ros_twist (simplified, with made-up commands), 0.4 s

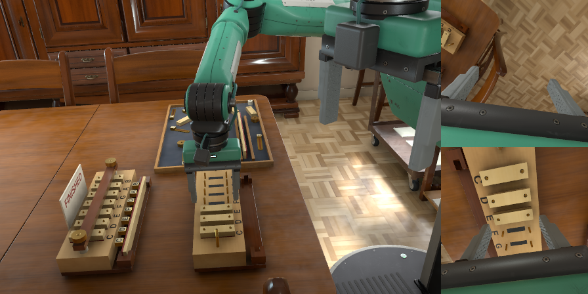R 612 61 94, 1 0 -100, 99 -13 1, 76. L 484 400 388, 0 -1 -100, -33 94 0, 110. Base. Camera 685 733 576, -12 -87 -48, -98 17 -6

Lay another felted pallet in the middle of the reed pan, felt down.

right_twist: {linear: {x: 0.008, y: -0.188, z: 0.064}, angular: {x: 0.00, y: 0.00, z: 0.29}}
right_gripper: {position: 0.076}
left_twist: {linear: {x: 0.000, y: 0.000, z: 0.000}, angular: {x: 0.00, y: 0.00, z: 0.00}}
left_gripper: {position: 0.110}
cmd_vel: {linear: {x: 0.000, y: 0.000}, angular: {z: 0.000}}
